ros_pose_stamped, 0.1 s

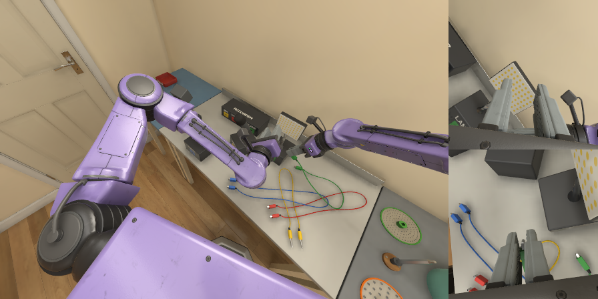R 569 -92 177, 7 53 -84, 91 -39 -17, 11. L 527 11 305, 98 -11 -13, 0 -76 65, 30. Base. Camera 118 27 710, 54 22 -81, 38 -92 0
right_pose: {position: {x: 0.5689, y: -0.0923, z: 0.1765}, orientation: {x: -0.814, y: -0.510, z: -0.176, w: 0.216}}
right_gripper: {position: 0.0109}
left_pose: {position: {x: 0.5274, y: 0.0105, z: 0.3051}, orientation: {x: 0.718, y: 0.225, z: 0.602, w: 0.267}}
left_gripper: {position: 0.0295}
base: {forward: 0.0000, left: 0.0000, turn_left: 0.000}

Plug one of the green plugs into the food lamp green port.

right_pose: {position: {x: 0.5724, y: -0.0661, z: 0.2231}, orientation: {x: -0.832, y: -0.436, z: -0.200, w: 0.279}}
right_gripper: {position: 0.0000}
left_pose: {position: {x: 0.5119, y: -0.0023, z: 0.3045}, orientation: {x: 0.718, y: 0.226, z: 0.602, w: 0.266}}
